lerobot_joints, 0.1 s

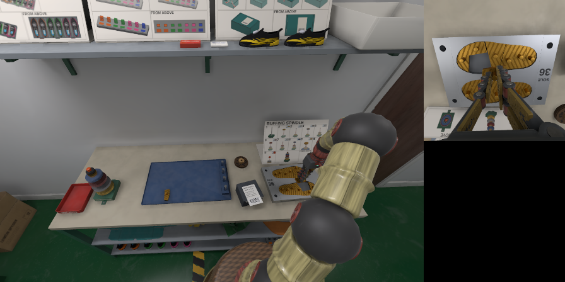R joints 53 26 29 84 1 41 -43, 399 -487 119, 1 1 -100, 19 98 1, 10. Torso joints 257. Base. Camera 53 161 951, 67 -21 -71, -30 -95 0
{"j1.pos": 53.3, "j2.pos": 25.9, "j3.pos": 29.1, "j4.pos": 83.8, "j5.pos": 1.1, "j6.pos": 41.1, "j7.pos": -43.3, "grip.pos": 7, "t1.pos": 256.6, "forward.pos": 0.0, "left.pos": 0.0, "turn_left.pos": 0.0}

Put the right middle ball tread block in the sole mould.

{"j1.pos": 56.3, "j2.pos": 29.7, "j3.pos": 29.0, "j4.pos": 80.7, "j5.pos": 0.5, "j6.pos": 40.3, "j7.pos": -46.9, "grip.pos": 5, "t1.pos": 256.6, "forward.pos": 0.2, "left.pos": 0.1, "turn_left.pos": 0.0}
